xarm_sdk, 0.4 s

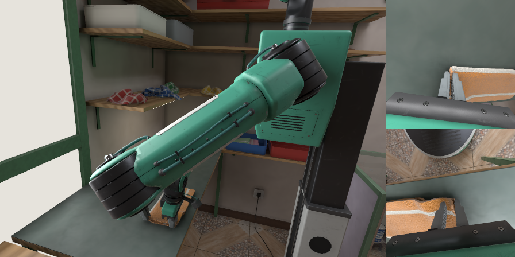R 379 139 819, 7 -19 -98, -3 98 -19, 17. L 485 155 826, -23 -22 -95, 3 -97 22, 5. Base. Camera 127 768 1387, 28 -92 -28, -95 -31 5
right.set_servo_cartesian([379.3, 139.4, 819.4, -168.8, 3.3, -177.7])
right.set_gripper_position(135)
left.set_servo_cartesian([485.3, 155.0, 826.3, 166.9, 13.3, -1.0])
left.set_gripper_position(35)
base.move(0.0, 0.0, 0.0)

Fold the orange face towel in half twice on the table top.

right.set_servo_cartesian([379.6, 138.5, 815.4, -167.8, 3.1, -177.7])
left.set_servo_cartesian([485.3, 154.8, 825.7, 167.0, 13.3, -1.0])
left.set_gripper_position(38)
base.move(0.1, 0.0, 0.0)
